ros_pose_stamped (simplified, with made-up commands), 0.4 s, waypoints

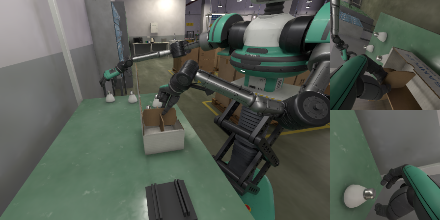R 568 -685 108, 14 -46 -88, 99 1 16, 42, tips 15 18 124, 24 75 126, 6 75 125, -10 40 66, -21 39 59. L 482 -109 134, 36 -23 -90, 49 87 -2, 0, tips 14 -41 124, 22 -53 125, 6 -53 124, -10 -42 56, -22 -42 51. Base. Camera 783 386 422, -47 -77 -44, -85 53 -2
right_pose: {position: {x: 0.5682, y: -0.6854, z: 0.1084}, orientation: {x: 0.693, y: 0.677, z: -0.113, w: 0.222}}
right_gripper: {position: 0.0418}
right_thumb: {thumb_x: 0.0150, thumb_y: 0.0185, thumb_z: 0.1242}
right_index: {index_x: 0.0240, index_y: 0.0752, index_z: 0.1256}
right_middle: {middle_x: 0.0063, middle_y: 0.0753, middle_z: 0.1251}
right_ring: {ring_x: -0.0100, ring_y: 0.0403, ring_z: 0.0664}
right_little: {little_x: -0.0211, little_y: 0.0394, little_z: 0.0594}
left_pose: {position: {x: 0.4820, y: -0.1091, z: 0.1341}, orientation: {x: 0.247, y: 0.944, z: -0.065, w: 0.209}}
left_gripper: {position: 0.0000}
left_thumb: {thumb_x: 0.0143, thumb_y: -0.0408, thumb_z: 0.1243}
left_index: {index_x: 0.0220, index_y: -0.0529, index_z: 0.1254}
left_middle: {middle_x: 0.0063, middle_y: -0.0529, middle_z: 0.1242}
left_ring: {ring_x: -0.0099, ring_y: -0.0425, ring_z: 0.0559}
left_little: {little_x: -0.0220, little_y: -0.0419, little_z: 0.0506}
base: {forward: 0.0000, left: 0.0000, turn_left: 0.000}

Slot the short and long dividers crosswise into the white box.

right_pose: {position: {x: 0.5683, y: -0.6854, z: 0.1084}, orientation: {x: 0.693, y: 0.677, z: -0.112, w: 0.222}}
right_gripper: {position: 0.0417}
right_thumb: {thumb_x: 0.0151, thumb_y: 0.0187, thumb_z: 0.1242}
right_ring: {ring_x: -0.0100, ring_y: 0.0403, ring_z: 0.0656}
right_little: {little_x: -0.0217, little_y: 0.0395, little_z: 0.0589}
left_pose: {position: {x: 0.4811, y: -0.1099, z: 0.0802}, orientation: {x: 0.226, y: 0.948, z: -0.058, w: 0.216}}
left_gripper: {position: 0.0002}
left_thumb: {thumb_x: 0.0192, thumb_y: -0.0696, thumb_z: 0.1103}
left_index: {index_x: 0.0200, index_y: -0.0395, index_z: 0.1194}
left_middle: {middle_x: 0.0048, middle_y: -0.0379, middle_z: 0.1153}
left_ring: {ring_x: -0.0100, ring_y: -0.0427, ring_z: 0.0557}
left_little: {little_x: -0.0212, little_y: -0.0412, little_z: 0.0512}
